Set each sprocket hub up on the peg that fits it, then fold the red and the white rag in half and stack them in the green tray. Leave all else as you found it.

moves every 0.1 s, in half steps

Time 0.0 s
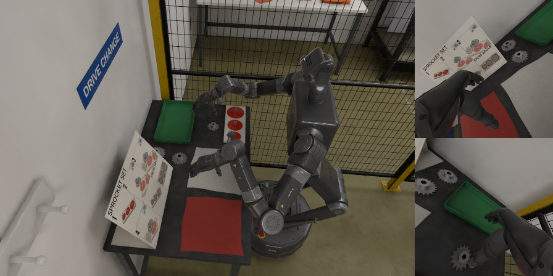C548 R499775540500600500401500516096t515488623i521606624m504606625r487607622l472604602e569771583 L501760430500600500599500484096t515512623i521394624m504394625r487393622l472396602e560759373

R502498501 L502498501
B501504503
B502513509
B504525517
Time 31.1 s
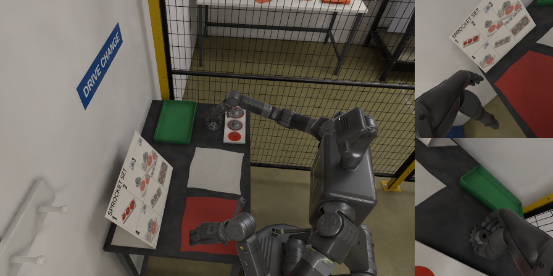C548 R511799541500600500400500509044t515517624i520576625m504576625r488578622l472580609e608767520 L504760355500600500597500474096t515512623i521394624m504394625r487393622l472396602e557759293

Rt500505500m500495500r500495500
Rt500504500i501496500m500495500r500494500l500496500
Rt500504500i501496500m500495500r500494500l500496500
Rt500504500i500496500m500495500r500494500l500496500
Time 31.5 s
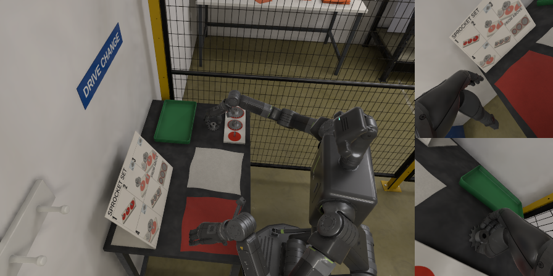C548 R511799541500600500400500509033t515522624i521570625m504570625r488570622l472574609e608767520 L504760355500600500597500474096t515512623i521394624m504394625r487393622l472396602e557759293

Rt500504500i500496500m500495500r500494500l500496500
Rt500504500i500496500m500495500r500494500l500495500
Rt500499500i500496500m500495500r500494500l500495500
Ri500496500m500499500r500494500l500495500
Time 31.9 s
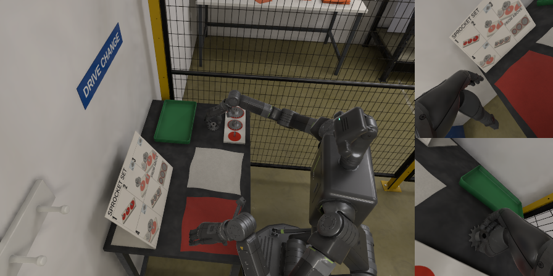C548 R511799541500600500400500509027t515523625i521565625m503566626r488563622l472569610e608766520 L504760355500600500597500474096t515512623i521394624m504394625r487393622l472396602e557759293

Ri500496500r500494500l500494500
Ri500496500r500494500l500494500
Rt500506499i500499500m501497499r500499500l500495500
Rt501516496i499494498m501495498
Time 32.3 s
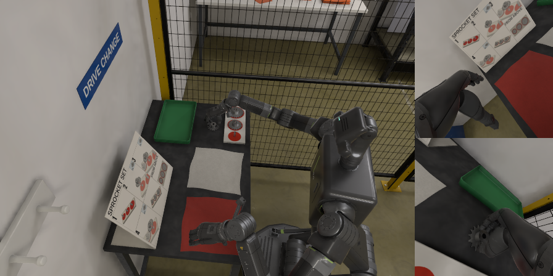C548 R511799541500600500400500509026t515523624i521564625m504565626r488558622l472562610e608766520 L504760355500600500597500474096t515512623i521394624m504394625r487393622l472396602e557759293

R502492500t502522494i499491496m501493497
R502470500
R502442500t501519495i500490497m500492498
R503420497500498500500t501521494i500488496m500491497
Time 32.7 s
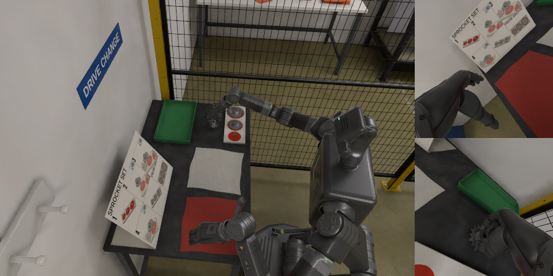C548 R511792541500600500400500509023t515526624i521564625m504566626r488559622l472561610e608765521 L504760355500600500597500474096t515512623i521394624m504394625r487393622l472396602e557759293

R514414491500494500500t502524493i499486496m500490497
R538432471500486500500t502526491i499485495m501489495
R565460454500476500500
R581482442500470500500
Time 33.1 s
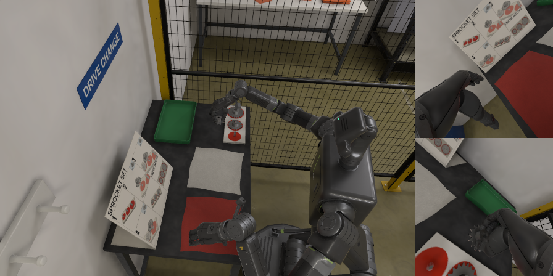C548 R520781534500600500400500497023t515527624i522563625m504566626r488559622l472561610e613762525 L504760355500600500597500474096t515512623i521394624m504394625r487393622l472396602e557759293

R584492439500468500500
R586498437500466500500
R582502438498468499500
R563510453498476499500
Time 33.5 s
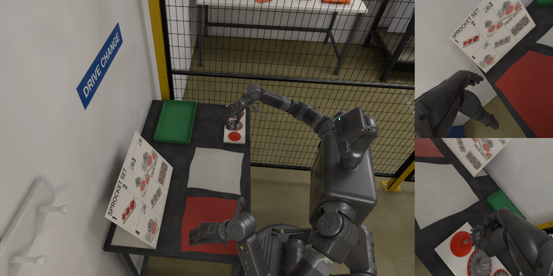C548 R537781521500600500403500475022t515527624i522563625m504566626r488559622l472561610e630762528 L504760355500600500597500474096t515512623i521394624m504394625r487393622l472396602e557759293

R542518468500484498500
R521514485500492500500
hold
hold
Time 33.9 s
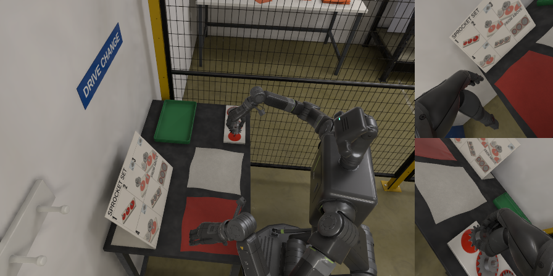C548 R541783519499600500405499470022t515527624i522563625m504566626r488559622l472561610e636762528 L504760355500600500597500474096t515512623i521394624m504394625r487393622l472396602e557759293

hold
hold
R501498498
R501502498500500498500
R502508500
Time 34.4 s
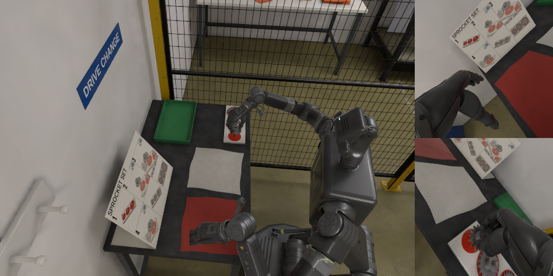C548 R541784519500600500405500470022t515527624i522563625m504566626r488559622l472561610e636762528 L504760355500600500597500474096t515512623i521394624m504394625r487393622l472396602e557759293

R502510500
R502510500
R501508498
R501508498
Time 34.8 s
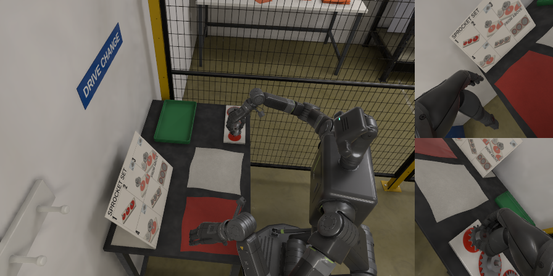C548 R541787519500600500405500470022t515527624i522563625m504566626r488559622l472561610e636763528 L504760355500600500597500474096t515512623i521394624m504394625r487393622l472396602e557759293

R501508498
R500508500
R502510500
R501510498t502524493i499488496m500486495
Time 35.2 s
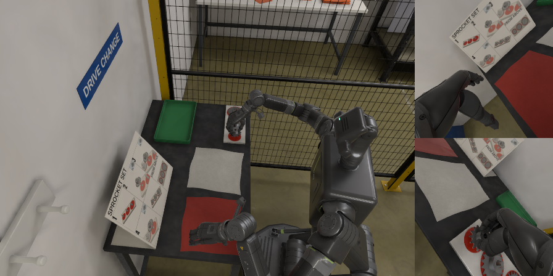C548 R541789519500600500405500470021t516528623i522562625m504567626r488559622l472561610e637764527 L504760355500600500597500474096t515512623i521394624m504394625r487393622l472396602e557759293

R502510500
R502510500
R502508500
R502508500
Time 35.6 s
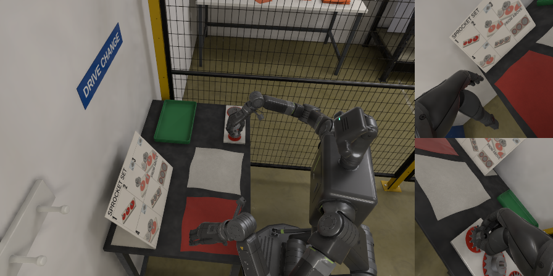C548 R541792518500600500405500470020t516528624i522562625m503566626r488559622l472561610e637764527 L504760355500600500597500474096t515512623i521394624m504394625r487393622l472396602e557759293

R500510500
R500510500
R502510500
R502508500t500523492m502486494
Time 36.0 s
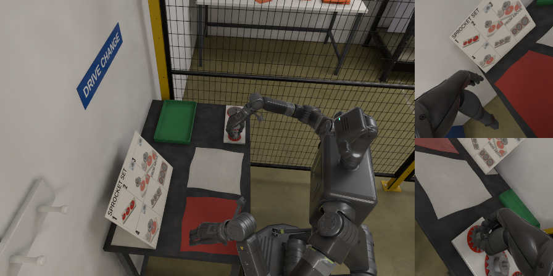C548 R541794518500600500405500470020t516528624i522562625m503566626r488559622l472561610e638765526 L504760355500600500597500474096t515512623i521394624m504394625r487393622l472396602e557759293

R502510500
R502508500
R502504500
R500500500
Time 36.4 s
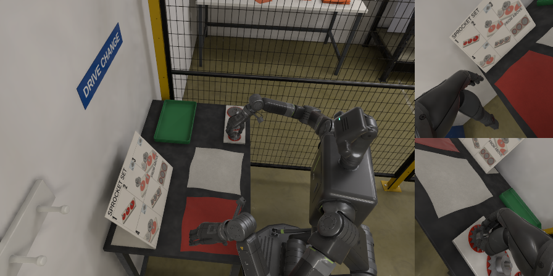C548 R541796518500600500405500470020t516528624i522562625m504567626r488559622l472561610e638766526 L504760355500600500597500474096t515512623i521394624m504394625r487393622l472396602e557759293

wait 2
R502500500t500518494i499491497m501489496
Rt500506499i499497499m500496499
Rt500499500i500501500m500501500l500501500
Rt500499500i500501500m500501500r500502500l500502500
Rt500498500i500502500m500502500r500503500l500503500
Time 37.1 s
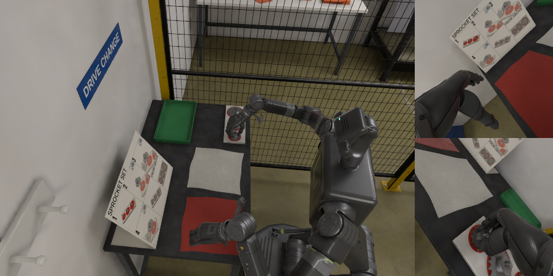C548 R541796518500600500405500470024t516526624i522563625m503569626r488560622l472563610e638766526 L504760355500600500597500474096t515512623i521394624m504394625r487393622l472396602e557759293

Rt500498500i500502500m500502500r500504500l500503500
Rt500495500i500506500m500505499r500507500l500507500
R500498500t500493500i500511500m501508499r500509500l500511500
Ri499509500m501505499r500509500l501510500
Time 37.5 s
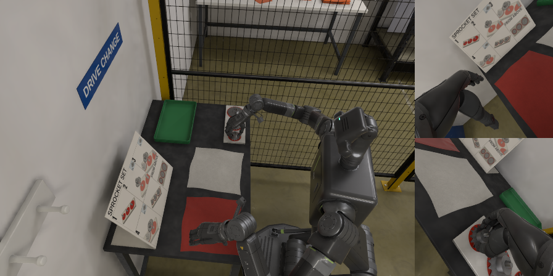C548 R542796519500600500405500470038t516521624i522572625m504575625r488569622l472572610e638766526 L504760355500600500597500474096t515512623i521394624m504394625r487393622l472396602e557759293

Rt499497500m500502500r500508500l501508500
Rm500499500
hold
R500494500t500498500i500502500m500502500r500504499l500503500 Lt500498501i500502501m500503500r500503500l500502501
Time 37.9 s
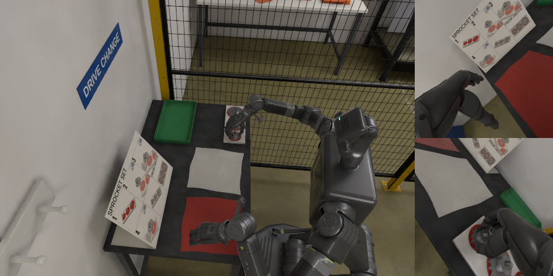C548 R541796518500600500405500470041t515519624i521575625m504575625r488575622l473578610e638766526 L504760355500600500597500474096t515512623i521394624m504394625r487393622l472396602e557759293

R500468500t500492500i500508500m500508500r500509499l500508500 L500506502t500496501i500505501m500505500r500505500l500503502e503496495
R499440496t500487500i500513500m500513500r500513500l500510500 L503512503500498500500t500496501m500505500r500505500e506494490
R493424479500502500500t500483500i500517500m500516500r500516500l500511498 L503518503500496500500t500497501m500501500r500504500l500502501e508494490
R488430458500504500500t500482500i500517500m500517500r500514500l500514495 L503520505500496500500t500493502i500503501m500501501l500502501e509496488
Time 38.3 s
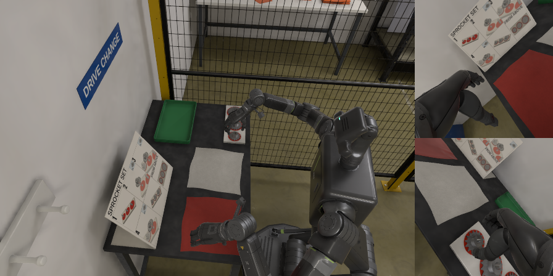C548 R541784516500600500404500471072t515504625i521591625m504591625r488591622l473590609e636763528 L504763356500600500597500475094t515508624i521399625m504398625r488399622l472399604e558758292

R479456427500506500500r500511500l500508497 L503526505500496500500t500498500i500501500m500502500l500501500
R472484404500510500500r500507500 L502530508500494502500t500496501i500502501m500502500l500501500
R466498391500512500500l499505498 L502532510500494502500t500492501i500505501m500503500
R466500389500512500500r500501500 L505532511500494500500t500484502i500509501m500504500
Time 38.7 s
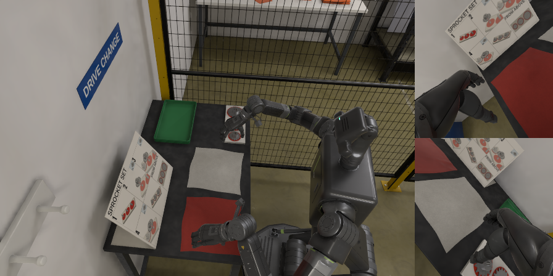C548 R534781496500600500403500478090t515494624i521599625m504599625r488600622l472598606e625766525 L505770358499600500598501479083t515500626i521404627m504401626r488400622l472401604e559760291

R466500389498510500500 L505534511500494500500t500488501i500507501m500503500
R466500391499510502500 L504534509500494500500t500509498i500495499m500499500
R468498388500510502500 L504534509500494500500
R468498390500510500500 L505532511500494500500
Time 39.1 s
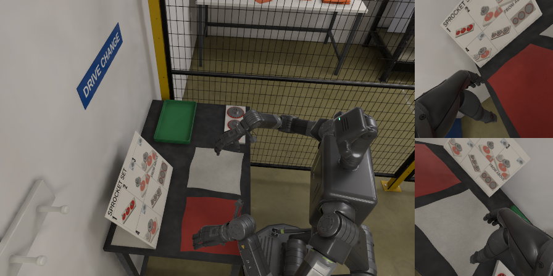C548 R527781473500600500401500485090t515494624i521599625m504600625r488600622l472600605e609772516 L505777360500600500599500484087t515503625i521402626m504401626r488400622l472401604e561763292

R468500388500510500500 L505534511500494502500i500498499
R468500390500512500500 L505534511500494502500
R469500392500512502500 L505532511500494500500
R469498392500510502500 L505532511500494500500
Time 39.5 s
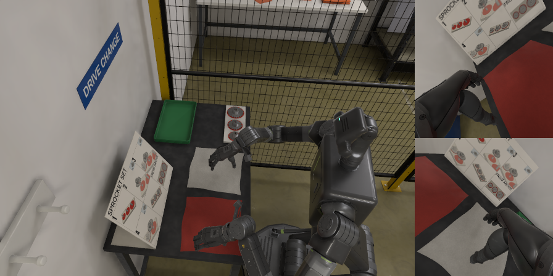C548 R520782450500600500400500494090t515494624i521599625m504600625r488600622l472600605e592776501 L506785362499600500599501488090t515505624i521401625m504401626r488400622l472401604e562767294

R469500392500510502500 L505532511500494500500
R469500394500510500500 L507532511500494502500
R471504394498510500500e439478434 L507530511500494502500
R473510402499510502500e443460458 L507526511500494500500
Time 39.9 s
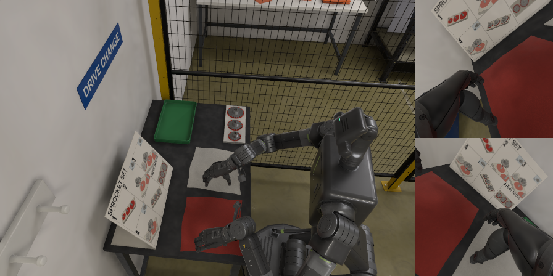C548 R514782427500600500400500501090t515494624i521599625m504600625r488600622l472600605e578775485 L507792364499600500600501492090t515505624i521401625m504401626r488400622l472401604e564771296

R479532429500508502500e461462480 L504520509500496500500
R488552456e485486489 L504518509500496500500
R495560481498502500500e507510496 L504514507
R501554496 L503510505500498500500
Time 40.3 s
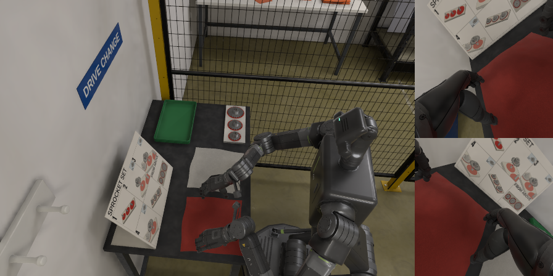C548 R511793418499600500400499504090t515494624i521599625m504600625r488600622l472600605e574771481 L507796366499600500600501495090t515505624i521401625m504401626r488400622l472401604e565773297

R502534501 L503504503
hold
hold
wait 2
R503498503
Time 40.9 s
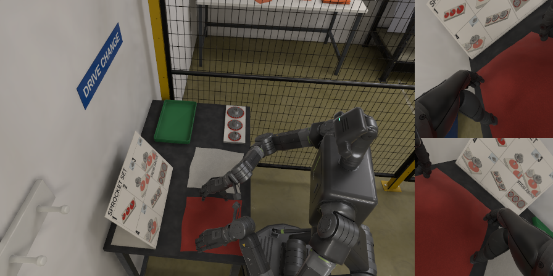C548 R511796418499600500400499504090t515494624i521599625m504600625r488600622l472600605e576773482 L507796366499600500600501495090t515505624i521401625m504401626r488400622l472401604e566774297

R503498505 L502494501
hold
hold
hold
R500498502 L502500501
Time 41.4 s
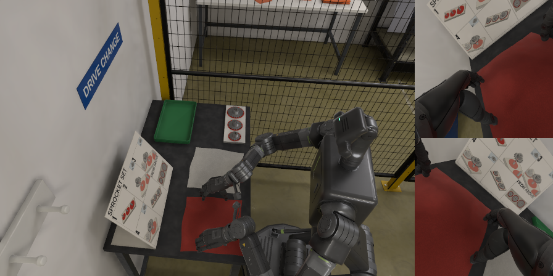C548 R511796419499600500400499504090t515494624i521599625m504600625r488600622l472600605e576773482 L507796366499600500600501495090t515505624i521401625m504401626r488400622l472401604e565774297

R494508501500502500500 L497510503
R489516498 L490520502499502502500
R493522497500502502500 L490522502
R498518500 L496518501
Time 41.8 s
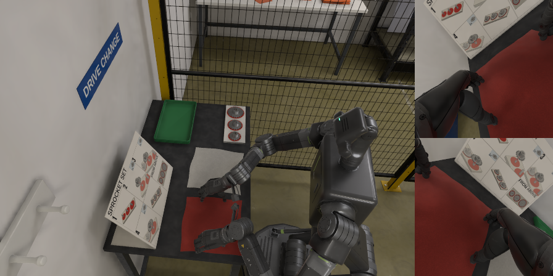C548 R509799418499600500400499505090t515494624i521599625m504600625r488600622l472600605e576774481 L506799366498600500600502494090t515505624i521401625m504401626r488400622l472401604e566775298

R502512501 L502512501
R503506503 L502506501
R502504501 L502504501
R500504502
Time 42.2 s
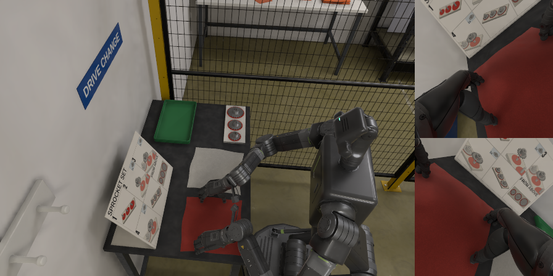C548 R509801418498600500400498506090t515494624i521599625m504600625r488600622l472600605e577775481 L506801366498600500600502494090t515506624i521401625m504401626r488400622l472401604e567775297

R502504501 L502504501
R502504501t500501500
hold
Rt500503500i500496500m500497500r500498500l500498501 Lt500497500i500503500m500502500r500503500l501515505
Rt500509500i500491500m500491500r500492500l500493503 Lt500492500i500509500m500508500r500508500l501521505
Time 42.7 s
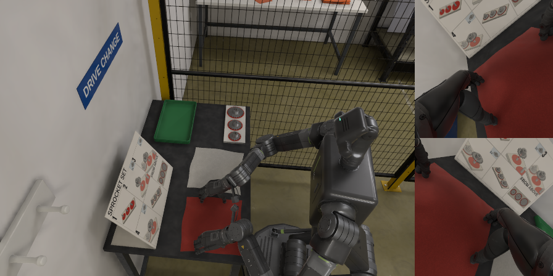C548 R509801418498600500400498506090t515494624i521598625m504599625r488599622l472599605e577775481 L506801366498600500600502494089t515505624i521402625m504401625r488401622l472404606e567775298

Rt500513500i500487500m500488500r500489500l501490504 Lt500488500i500512500m500512500r500512500l500522503
Rt500514500i500488500m500487500r500489500l501491503 Lt500487500i500512500r500512500l500514500
Rt500515500i500487500m500488500r500489500l500491501 Lt500486500i500512500m500512500r500512500l500511500
Rt500501500i500488500m500488500r500488500l500488500 L500502500t500486500i500512500m500512500r500512500l500511500
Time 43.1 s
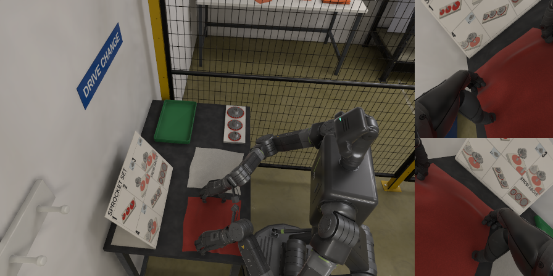C548 R509801418498600500400498506067t515503624i521583625m504588625r488586622l473587609e577775481 L506801366498600500600502494069t515497624i521417625m504410625r488415622l472428609e567775297

Ri500488500m500488500r500488500l500488500 Lt500499501i500512500m500512500r500512500l500505500
Ri500488500m500488500r500488500l500488500 Li500512500m500512500r500512500l500505500
Ri500488500m500488500r500488500l500487500 Li500512500m500512500r500512500
Ri500492500m500491500r500488500l500489500 Lt500502500m500512500r500511500
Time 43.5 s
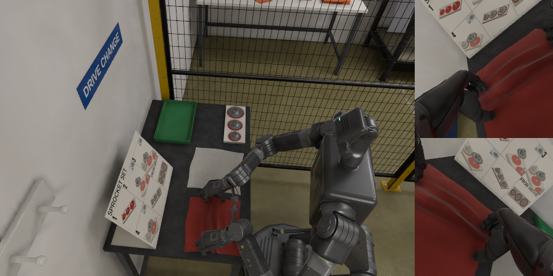C548 R509801418498600500400498506056t515501624i521568626m504578625r488571622l472571609e577775481 L505801366498600500600502494052t515495625i521432626m504424626r488431622l472435609e567775298

R504504501500500498500t501516500i500496498m500498499r500498500l500499500 Li500506500m500513500r500505500
Rt501528498i499492497m500496498r500501500l500502500 Lt500501500i500501500m500507500r500503500l500499500
Rt502536496i499489496m500493498r500502500 Lt501488499i500506498m500503498r500502500l501500500
Rt502533495i499489497m500491499r500498500l500499500 Lt501476498i500512496m500505497r500503500l500501500
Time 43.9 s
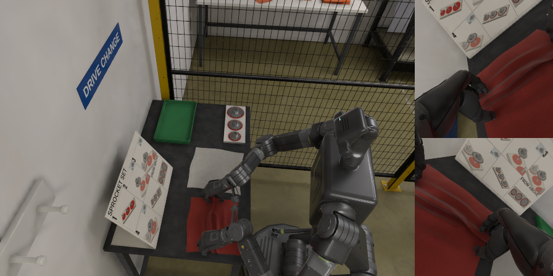C548 R509801418499600500400499506030t515520623i520558623m504573624r488567622l472569609e577775481 L505801366497600500600503494045t515494625i521438625m504430626r488437622l472436609e567775297

R499502504t502524494i500489497m500490499r500493500l500494500 L502504501500500498500t502468495i499516495m500508497r500503500l500502500
Rt501515496i500489498m501490499r500491500l500491500 Lt502468494i499514496m500509498r500506500l500505500
R500502502t501510497i500489498m501491499r500491500l500491500 Lt502476494i499512497m500510498r500508500l500508500
Rt501511496i499489497m500493499r500493500l500493500 Lt501487496i499511498m500510499r500509500l500510500
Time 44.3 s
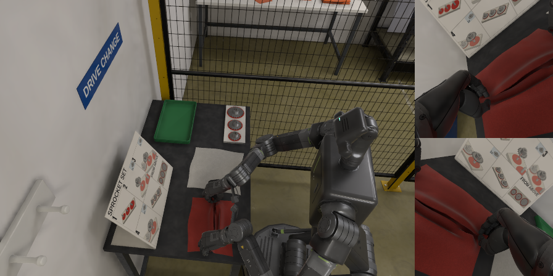C548 R509801419498600500400498506003t516538621i521551623m505561623r488558622l472561609e577775481 L506802366498600500600502494007t516468621i520452622m504441623r488443622l472441609e567775298

Rt501512496i499488497m500494500r500493500l500493500 Lt501486496i499512497m501508499r500508500l500508500
Rt501509497r500494499l500494500 Li500512497m501507500r500507500l501507500
Rt501502501i500491498r500495499l501495500 Lt501489497i501510497m500506500
Rt500499502i500492498m500498501r500495500l501495500 Lt500492499i500506498m500505501
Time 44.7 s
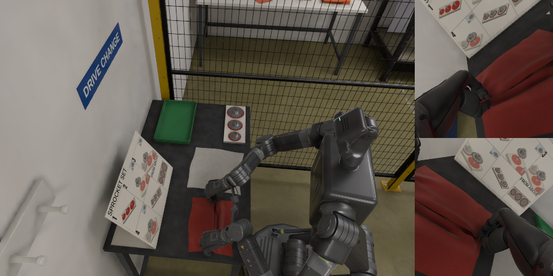C548 R509801418498600500400498506000t516541620i520548624m504555623r487551621l472553609e577775481 L506802366498600500600502494003t516470623i521456624m504448623r487452622l473450609e567775297

Rt500497502i500494498 Lt500494499i499503499
Rt500497501l500497500 Lt500495499i499501499m500504500
Rt500497502i500496499m500499501 Lt499497500i499500500m500503500
Rt500496502 Lt499498500
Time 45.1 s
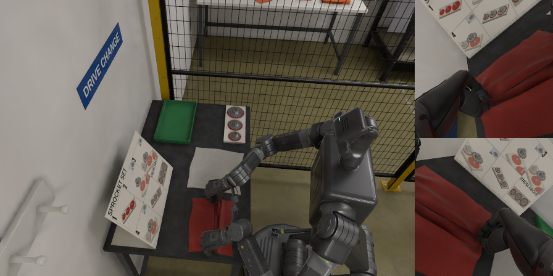C548 R509801419498600500400498506000t515538622i520548625m504554624r487547622l472549609e577775481 L505801366498600500600502494003t516471624i520456623m504450625r488453622l473451609e567775298

Rt500496502i501497499 Lt499498500i501499500m500502500
Lt499499500
R504504501t500495501i500498499l500501500 Lt499500500i500499501
R504494501t500490502i500507502m499507502r499509501l498508502
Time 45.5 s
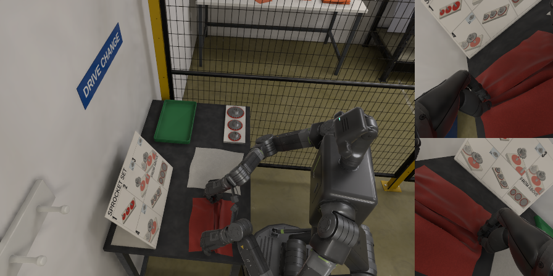C548 R509801419498600500400498506000t516537623i522548625m504554625r487547622l472549609e577775481 L505801366498600500600502494004t516471624i521456623m504450625r488453622l473451609e567775298

R504482501501500498500t499480502i502523503m499519502r498524502l497521503 Li500498501m500501500
R502476501t499476501i500532501m500523500r500530501l499531501 Lt499500500
R500478500t500481500m500523499r500528499l502529498
R500486500i498515498m500513499r502515498 Lt500501500
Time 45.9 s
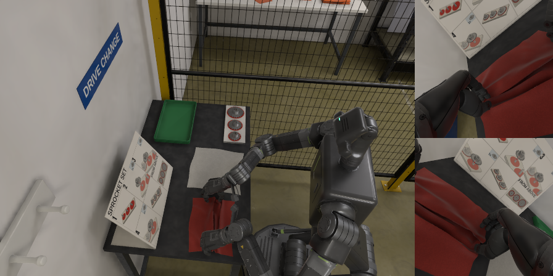C548 R509798419499600501400499506048t515514625i522576627m504577626r487577623l471579611e575773480 L505801366498600500600502494004t515471624i521455624m504450625r488453622l473451609e567775298

Ri499508499m500507500r501508498l502507498
R502498501l501502499
hold
hold
Rl500501500
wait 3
R504500501t500505500i500495500m500495500r500495500l500495500
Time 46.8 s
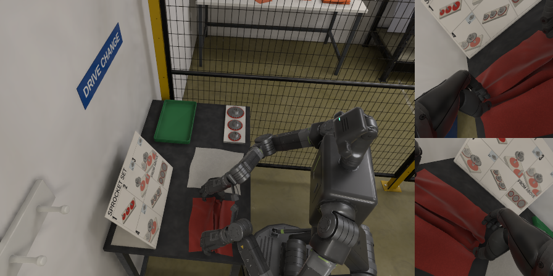C548 R509797418499600501400499506059t515509624i521584626m504584626r488585621l473587609e575773480 L505801366498600500600502494005t515472624i521455624m504450625r488453622l473451609e567775298

R506504499498500500500
R506510499t500505500i500495500r500495500l500496500
R504512499t500504500i500499500l500498500
R504512501t500510499i500496499m500497499
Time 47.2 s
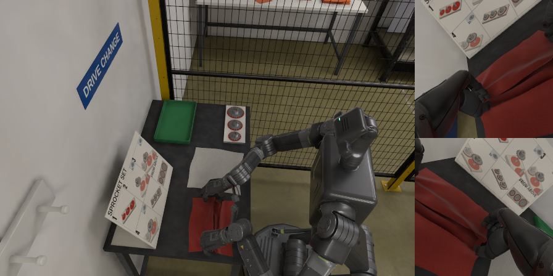C548 R510799418499600500400499506049t515515624i521579626m504579626r488580621l473582609e576774480 L505801366498600500600502494005t515472624i521455624m504450625r488453622l473451609e567775298

R502508501t500501500i500499500m500499500
R502506501
Rm500501500
R500502502
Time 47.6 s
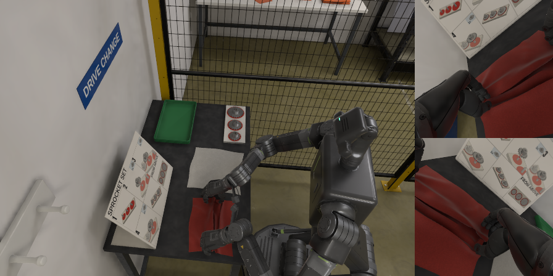C548 R510801418499600500400499506046t515517624i521578626m504578625r488579621l473581609e577775480 L505801366498600500600502494005t515472624i521455624m504450625r488453622l473451609e567775298

R500504502t500498500
hold
hold
R502504501t500505500i500494500m500495500r500495500l500495500
Rt500511500i500488500m500489500r500489500l500490500
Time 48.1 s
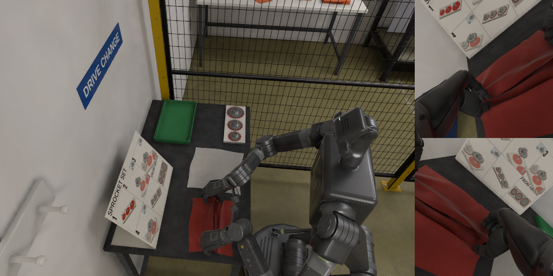C548 R510801418499600500400499506045t515517624i521577626m504577625r488578621l473580609e577775480 L505801366498600500600502494005t515472624i521455624m504450625r488453622l473451609e567775298

Ri500488500m500488500r500488500l500489500
R502502501t500499500i500488500m500488500r500488500l500489500
Ri500494500m500495500r500495500l500495500
Ri500496500m500495500r500495500l500495500
